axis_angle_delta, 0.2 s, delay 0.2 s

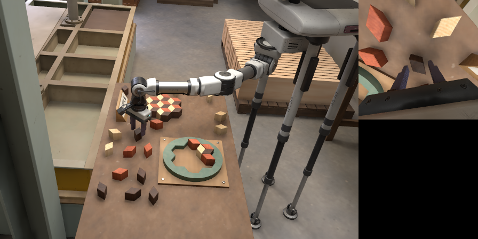R 906 165 45, 0 0 -100, 55 -83 0, 50. Base. Camera 1164 1357 1020, -28 -75 -59, -95 29 9

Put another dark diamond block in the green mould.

position: 0.0 0.0 0.0; gripper: 1.3
base: 0.0 0.0 0.0
